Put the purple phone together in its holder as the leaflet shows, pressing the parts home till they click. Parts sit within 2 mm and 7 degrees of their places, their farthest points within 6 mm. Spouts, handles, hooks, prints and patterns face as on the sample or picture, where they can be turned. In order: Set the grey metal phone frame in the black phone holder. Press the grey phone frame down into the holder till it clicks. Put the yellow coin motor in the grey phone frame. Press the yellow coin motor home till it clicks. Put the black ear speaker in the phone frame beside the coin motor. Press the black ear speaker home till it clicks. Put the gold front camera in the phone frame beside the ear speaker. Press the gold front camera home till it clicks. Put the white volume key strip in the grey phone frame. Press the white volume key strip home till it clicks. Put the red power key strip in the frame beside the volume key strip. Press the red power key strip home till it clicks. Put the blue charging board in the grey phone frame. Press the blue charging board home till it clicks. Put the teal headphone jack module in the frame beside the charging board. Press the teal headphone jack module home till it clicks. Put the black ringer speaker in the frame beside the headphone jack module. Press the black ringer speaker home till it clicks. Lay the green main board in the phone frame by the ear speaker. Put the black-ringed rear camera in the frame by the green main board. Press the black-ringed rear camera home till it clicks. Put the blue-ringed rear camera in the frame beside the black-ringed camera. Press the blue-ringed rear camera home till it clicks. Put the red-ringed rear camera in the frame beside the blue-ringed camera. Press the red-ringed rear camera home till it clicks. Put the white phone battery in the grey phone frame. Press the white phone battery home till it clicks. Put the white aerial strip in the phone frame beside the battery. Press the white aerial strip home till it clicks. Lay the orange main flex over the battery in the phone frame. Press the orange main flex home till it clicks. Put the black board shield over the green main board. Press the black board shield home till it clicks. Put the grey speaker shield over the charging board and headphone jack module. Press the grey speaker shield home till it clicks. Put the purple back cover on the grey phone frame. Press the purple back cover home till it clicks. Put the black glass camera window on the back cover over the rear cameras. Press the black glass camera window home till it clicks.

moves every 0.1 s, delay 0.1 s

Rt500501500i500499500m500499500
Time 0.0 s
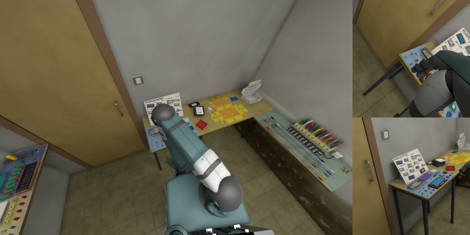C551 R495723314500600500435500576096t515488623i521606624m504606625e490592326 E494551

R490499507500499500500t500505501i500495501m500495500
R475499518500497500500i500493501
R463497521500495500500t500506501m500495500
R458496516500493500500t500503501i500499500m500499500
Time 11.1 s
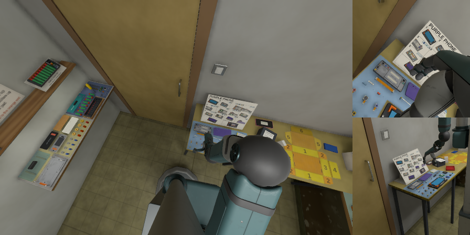C566 R552704294500600500528500596087t515496624i521598625m504598625e545564254 E600566

R500508500e500508500
R500514500e500515499
R500520499e500520499
R500524500e501524502
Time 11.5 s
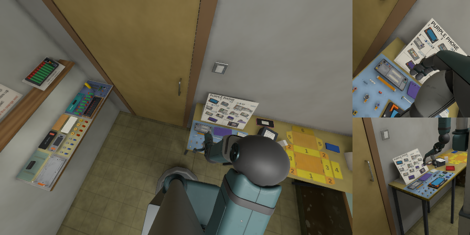C566 R552705294500600500528500596087t515496624i521598625m504598625e545564254 E600566

R500525500e501524503
R500522500e500522501
R500522499e500522500
R500521499e500522500
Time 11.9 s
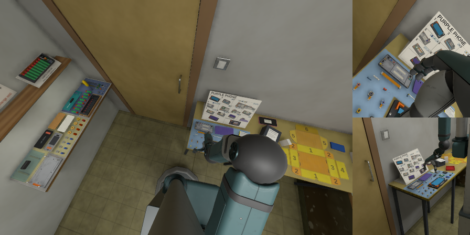C566 R552706294500600500528500596087t515496624i521598625m504598625e545565255 E600566

R500519499e500520500
R500519500e500520500
R500519500e500519499
R499521500e500521500
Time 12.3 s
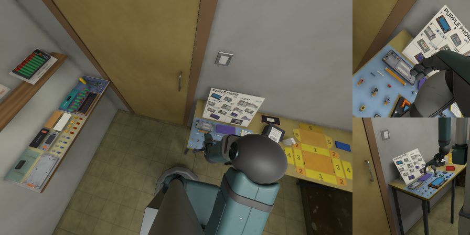C566 R552706294500600500528500596087t515496624i521598625m504598625e545565255 E600566

R499520500e500520500
R500520500e500520500
R500520500e500520499
R500521499e500521500
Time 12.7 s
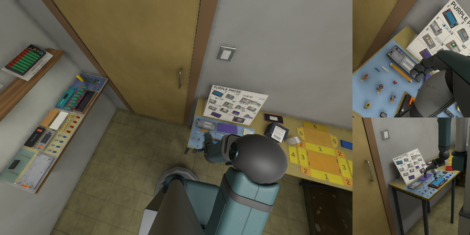C566 R552706294500600500528500596087t515496624i521598625m504598625e545566255 E600566

R500519499e500520499
R500515500e499516497
R500509500e499510496
hold
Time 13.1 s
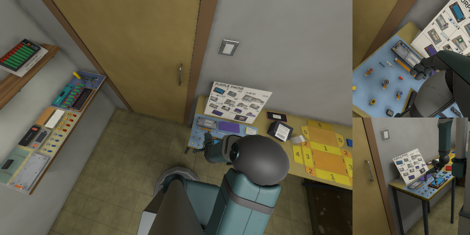C566 R552705294500600500528500596087t515496624i521598625m504598625e545564255 E600566

hold
hold
hold
hold
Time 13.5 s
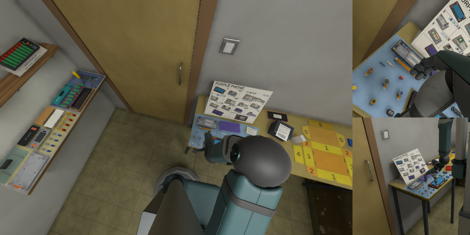C566 R552704294500600500528500596087t515496624i521598625m504598625e545564254 E600566

R504503511
R508506524
R511509534500499499500
R513511540
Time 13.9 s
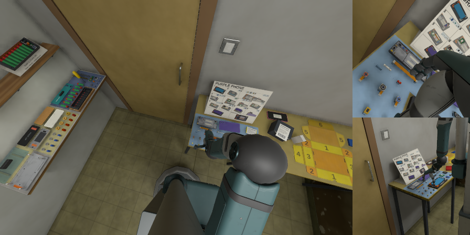C566 R554706301500600500528500596087t515496624i521598625m504598625e545566255 E600566

R514511542500499499500
R514511542
R515512543500499499500
R515512542500499499500
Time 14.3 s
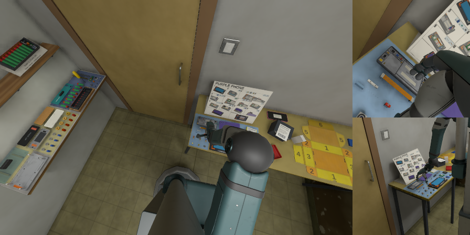C566 R560711319501600499527500596087t515496624i521598625m504598625e547574260 E600566

R513511538500499499500
R511511532
R508511525
R506509518501499499500
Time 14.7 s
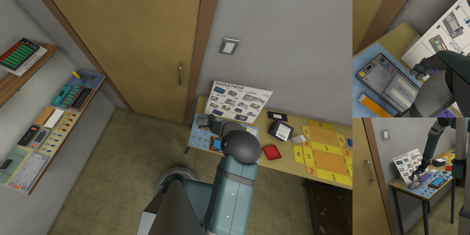C566 R566716335502600499525501597087t515496624i521598625m504598625e548585264 E600566

R503505510
hold
R500500500
hold
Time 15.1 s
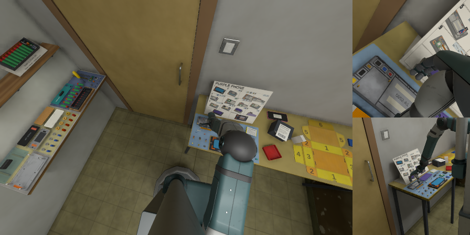C566 R567718338503600499525500597087t515496624i521598625m504598625e548590265 E600566

R500499499500501500500
R500493499500503502500
R501488500501504503500
R501491500501503502500
hold
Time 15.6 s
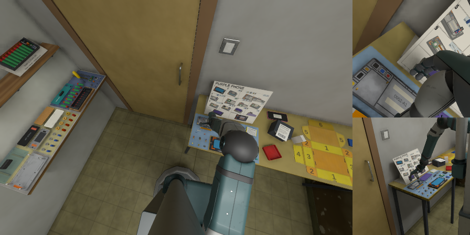C566 R567715338501600500528500596087t515496624i521598625m504598625e549588265 E600566

hold
hold
Rt505503501i500503500
Rt533522500i501515495m500509500
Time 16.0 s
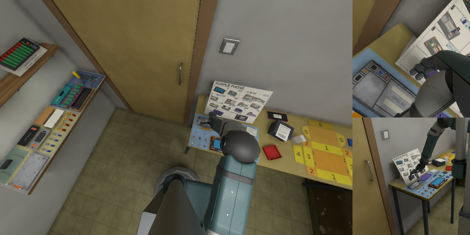C566 R567715338500600500529500596087t515496624i521598625m504598625e549588264 E600566

Rt555550487i503528488m500525496
Rt550574468i505535478m500541487
Rt515581454i504530477m500542479
Rt489560462
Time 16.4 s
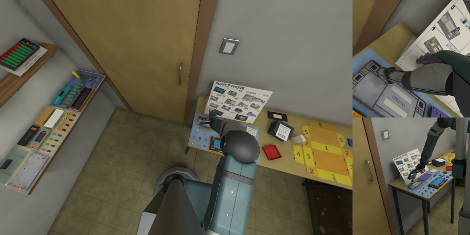C566 R567715338500600500529500596062t577555605i525631609m504633618e549588264 E600566

Rt481533479i501507493m500513489
Ri501500500m500503497
Rt493498506i501492508m500480514
Rt491489514i502482516m501423520
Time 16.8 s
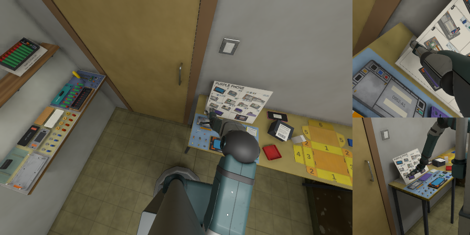C566 R567715338500600500529500596030t560601576i527642599m504651604e549588264 E600566

Rt484482516i502476518m501394483
Rt477482512i502481512m501417447
Rt482490506i501489506m501465447
Rt490496500i500491504
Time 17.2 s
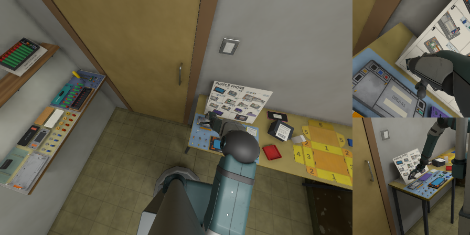C566 R567715338500600500529500596000t538583594i529617618m505540582e549588264 E600566

Rt498497500
Rt500497500m500501494
R500501493501501500500
R501504482504501499500
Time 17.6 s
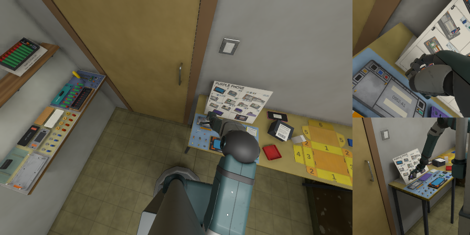C566 R567715338500600500529500596000t533579594i529610621m506540566e549588264 E600566

R502507473507502498500
R503508468508502498500
R502508469507502498500
R502507474506502498500
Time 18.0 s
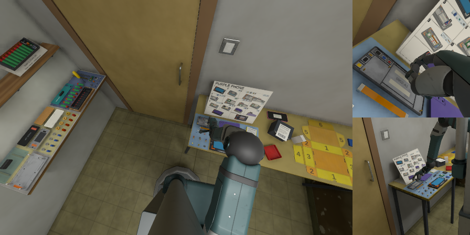C566 R568718327503599510532490594000t533578594i529610621m506540564e550586263 E600566

R502505482
R501503492
R500501498500500500500
hold
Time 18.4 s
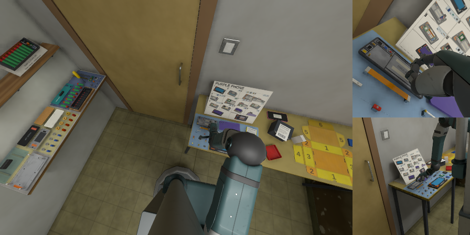C566 R568720321505599514533485593000t533578594i529610621m506540564e552587263 E600566

hold
R495506502500499500500
R489512503500498500500
R489515503500498500500
R492514502500498500500
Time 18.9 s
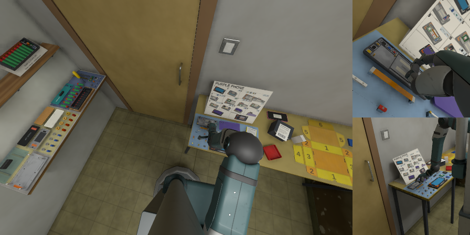C566 R566722322504599514532485594000t533578594i529610621m506540564e551589264 E600566

R496509501
R498504500
R500503501500500500500
R501503504
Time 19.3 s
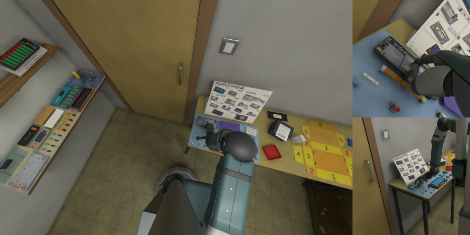C566 R564726322504599515530485594000t533578594i528611621m506540564e550593266 E600566

R502502508i501498501
R503502510
R502503509
R502503506
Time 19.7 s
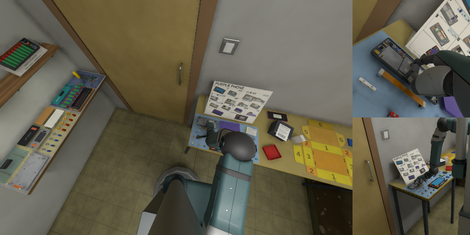C566 R565726325505599516530484594000t533578594i529610621m506540564e550594266 E600566

hold
R501502501
R501500500
R502496500i500501500
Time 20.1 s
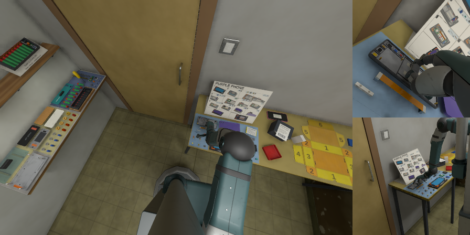C566 R565726327505599516530483594000t533578594i529609622m506540564e550594266 E600566

R503489499
R505483498499501500500
R507482496
R509485494499502500500
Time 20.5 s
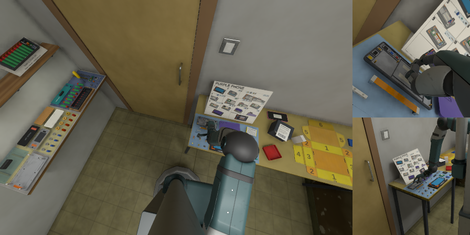C566 R566721326505599515531484594000t533578594i529610622m506540564e550590265 E600566

hold
R503497499
hold
hold
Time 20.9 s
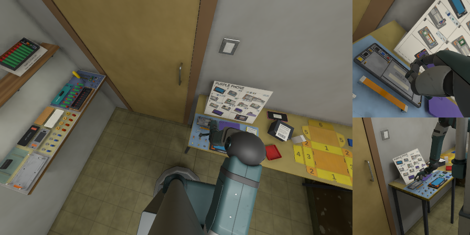C566 R568717325505599514532485593000t533578594i529610622m506540564e551586263 E600566

R494509496500499500500
R489517493
R489519494500499500500
R492517495500499500500
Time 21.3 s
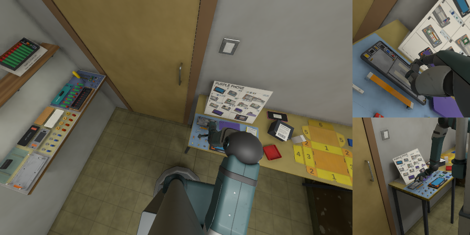C566 R566721323505599514531485594000t533578594i529610622m506540564e551588264 E600566

R495511497
R498506499
R499504501
R500503503
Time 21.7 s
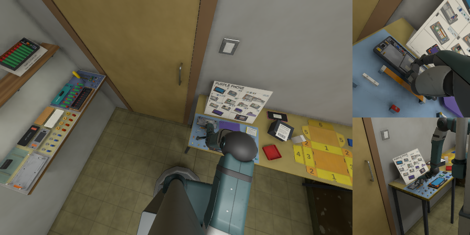C566 R564726322504599515531485594000t533578594i528611621m506540564e550593266 E600566

R501502505i501498501
R502502508
R503503509i501499500
R503503509
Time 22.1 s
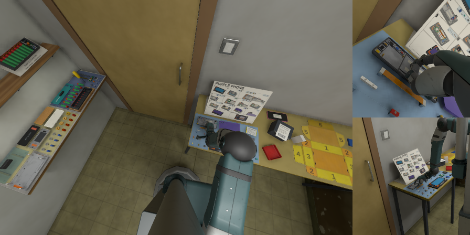C566 R565726325504599516531484594000t533578594i529610622m506540564e550593266 E600566

R502503507
R502503505
hold
hold
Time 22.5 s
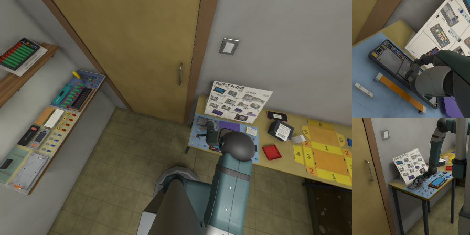C566 R565726327504599516530484594000t533578594i529609621m506540564e550594266 E600566

R502500501
R502496500i500501500
R503488498
R504482496i500501500
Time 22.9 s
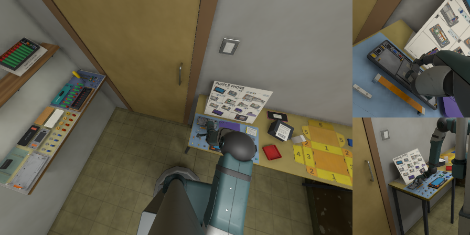C566 R565725327504599515530484594000t533578594i529609621m506540564e550593266 E600566

R507482493500501500500
R508486492500502500500
R506492495
hold
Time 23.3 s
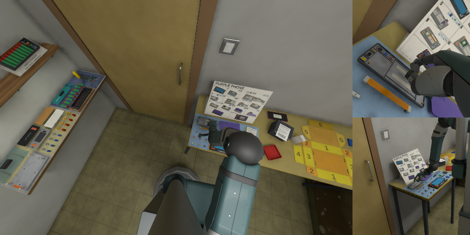C566 R568718325505599514532485594000t533578594i529610621m506540564e551586263 E600566

hold
hold
Rt500498502i499499500m500500501
Rt499484516i497499501m500498512
Rt494457530i495498502m499510540
